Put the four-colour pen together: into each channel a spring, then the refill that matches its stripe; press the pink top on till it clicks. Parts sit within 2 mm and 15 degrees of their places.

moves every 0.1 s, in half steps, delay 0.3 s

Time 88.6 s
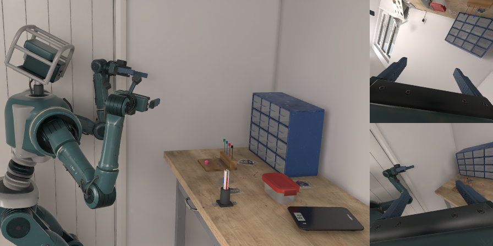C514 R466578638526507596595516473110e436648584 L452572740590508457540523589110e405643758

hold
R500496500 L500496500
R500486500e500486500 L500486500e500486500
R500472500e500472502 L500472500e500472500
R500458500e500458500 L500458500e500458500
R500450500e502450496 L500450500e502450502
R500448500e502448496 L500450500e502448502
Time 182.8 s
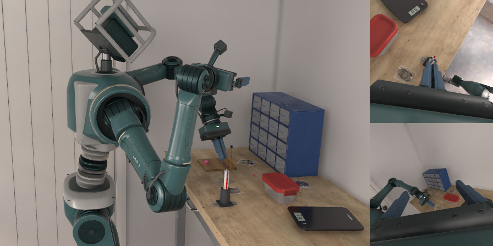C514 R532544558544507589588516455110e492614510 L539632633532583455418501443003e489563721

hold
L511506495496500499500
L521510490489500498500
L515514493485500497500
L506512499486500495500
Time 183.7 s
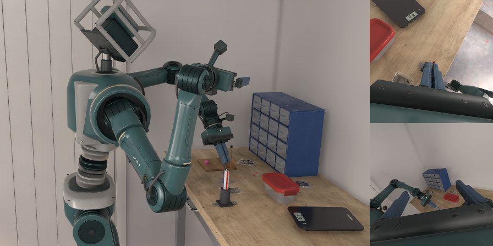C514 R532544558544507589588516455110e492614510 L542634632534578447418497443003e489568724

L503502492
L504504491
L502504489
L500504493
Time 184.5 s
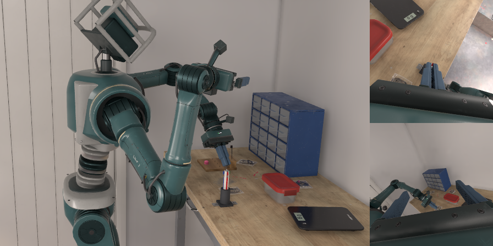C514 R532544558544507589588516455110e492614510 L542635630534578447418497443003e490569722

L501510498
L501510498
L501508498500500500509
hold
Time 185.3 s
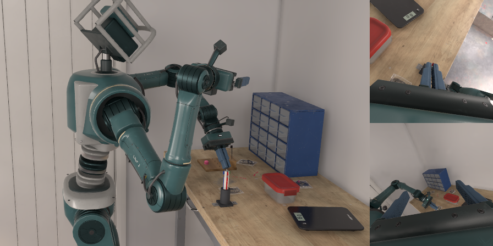C514 R532544558544507589588516455110e492614510 L542638629534577447418497443004e490570721

hold
hold
hold
hold
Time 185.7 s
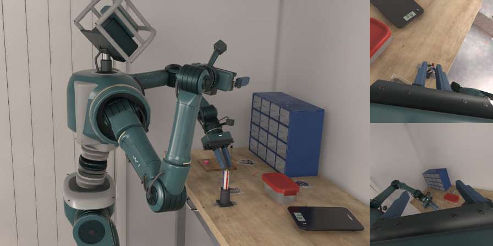C514 R532544558544507589588516455110e492614510 L542638629534577447418497443020e490570721

L502484508500496500497e495482504
L502468521500492500496
L504470547500484500500
L506486569500474500500
L509498589502468501500
L509500596503464499500
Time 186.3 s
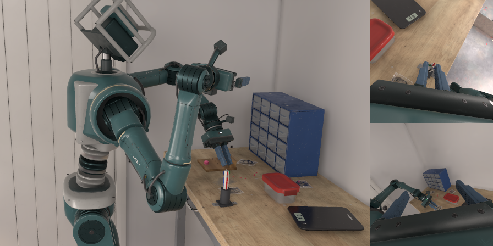C514 R532544558544507589588516455110e492614510 L543634632536577448420497440016e488566724

L510500602503462499500e454494546
L510500602502462501500e453494543
L510502599502464501500e456500540
L510502599502464501500e459506535
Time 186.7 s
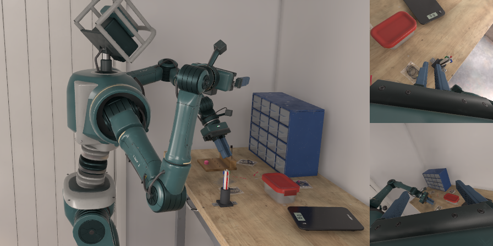C514 R532544558544507589588516455110e492614510 L544633651547578459436498423016e479565734

L509502601502462501500e458506532
L509500601502462501500e462506527
L509500601503464499500e460504526
L509502601502464501500e466506521
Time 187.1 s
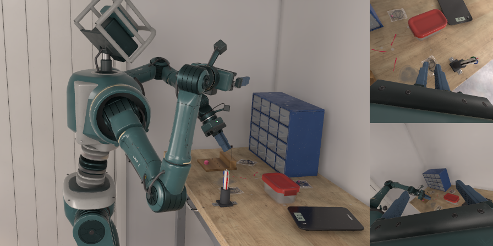C514 R532544558544507589588516455110e492614510 L547633672556579473459498409016e470566742

L510502599502462501500e471504517
L511500600502462501500e471504517
L509502601503464502500e477506513
L510506599502464501500e482504509
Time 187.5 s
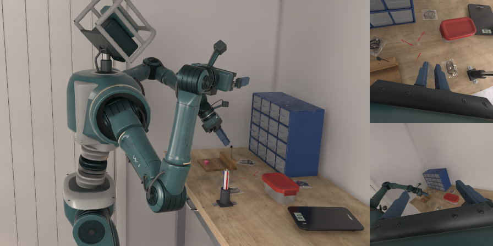C514 R532544558544507589588516455110e492614510 L549633693560579489485498401016e462567747

L517518592502464501500
L521530582502466501500
L520536555502476501500
L516532530502488501500
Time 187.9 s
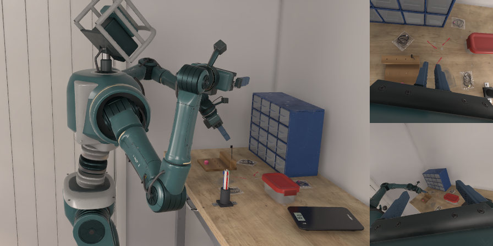C514 R531544558544507589588516455110e492614510 L551634713560580506511499401016e458568749

L509520508500496500500
L503506502
hold
hold
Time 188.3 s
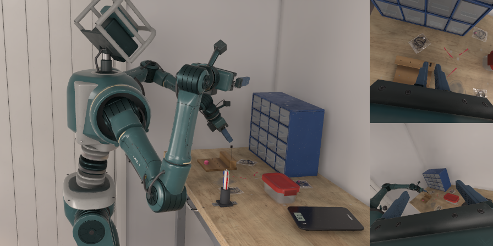C514 R532544558544507589588516455110e492614510 L555641724557580515526500403016e461571748

L506508499499500497500
L510516500501500496500
L512520501499500497500
L511516502499500497500
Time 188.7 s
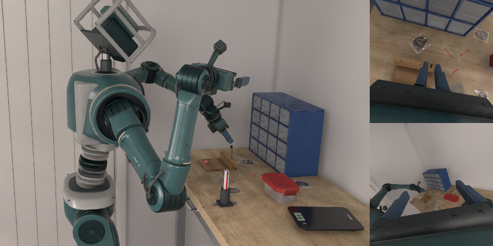C514 R532544558544507589588516455110e492614510 L555641724558580515526499403016e461572748

L509510501
L504504501
hold
L500502500
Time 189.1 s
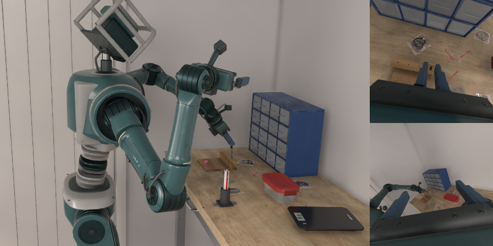C514 R532544558544507589588516455110e492614510 L558645724560579515526499403016e463574747

L500500500500500500484
L500500500
hold
hold
hold
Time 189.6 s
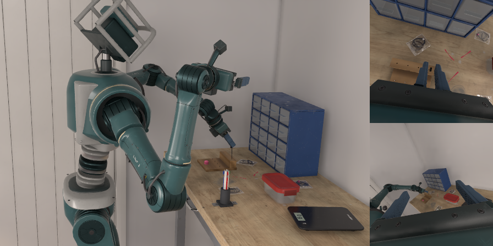C514 R532544558544507589588516455110e492614510 L558645724560579515526499403012e463574747

hold
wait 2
L500476500e494480501
L498448499500502500500
L497418501500512500500
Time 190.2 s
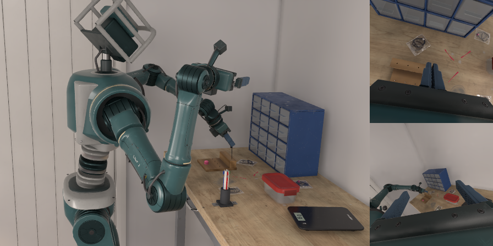C514 R532544558544507589588516455110e492614510 L558645724560579515526499403003e463574747

L496406499499522502500
L496400495499532502500
L496404485499538502500
L493414464499540502500
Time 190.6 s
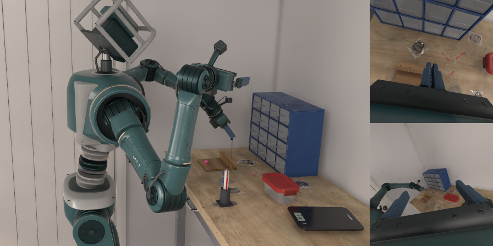C514 R532544558544507589588516455110e492614510 L557630724561579510518499402003e458567749

L492430441499540502500e491476499
L490458420501540503500e507480493
L487482406502540501500e516490491
L486498400500540500500e522496489
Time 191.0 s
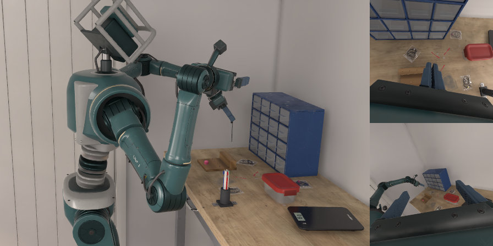C514 R531544558544507589588516455110e492614510 L556612717561579493491498400003e454562750

L486502400499540502500
L486500400499540502500
L486500400500540500500
L486502400500538500500
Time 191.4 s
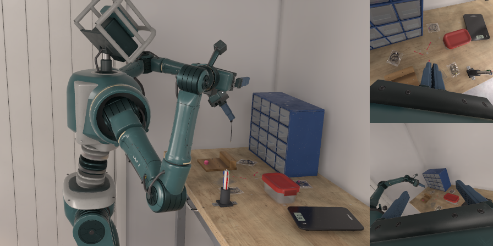C514 R532544558544507589588516455110e492614510 L553610697556580477463499407003e458560748

L486500400500538500500
L484502399499540502500e544498472
L484500399499540502500
L486500400500540500500
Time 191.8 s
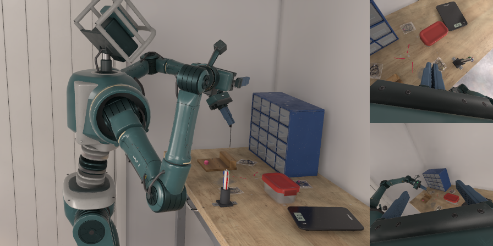C514 R532544558544507589588516455110e492614510 L550610676547580463438500421003e465561744

L486500400502540501500
L484500399500540500500
L484500399500538500500
L484502404500538500500
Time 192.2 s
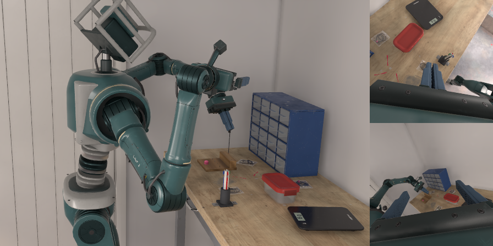C514 R532544558544507589588516455110e492614510 L546610656534581451418500443003e476561736

L486502408500536500500
L488508429500528500500
L491514453500520500500e524506468
L495510479
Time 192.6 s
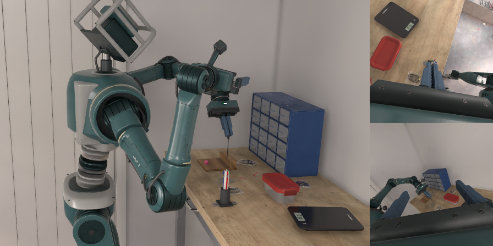C514 R532544558545507589588516455110e492614510 L543611635519581444406500467003e487564725

hold
L500500500500500500500
L502500501
hold
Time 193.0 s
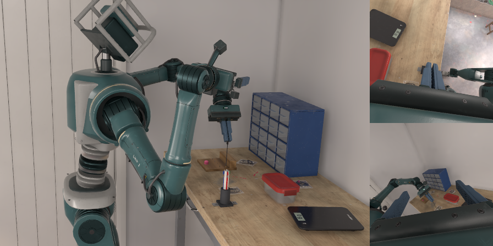C514 R532544558544507589588516455110e492614510 L542612629514581443403500476003e490565721

hold
L501502503499500497500
L501504506
L502508504499500497500
L502512501
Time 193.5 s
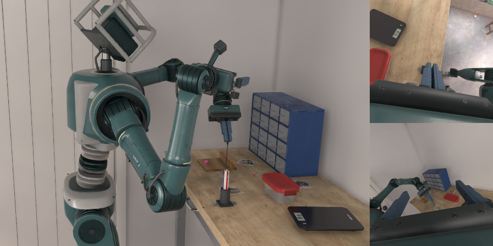C514 R532544558544507589588516455110e492614510 L542612629514581443403500476003e490565721

L500514500
L500512500
L500510500
L500512500
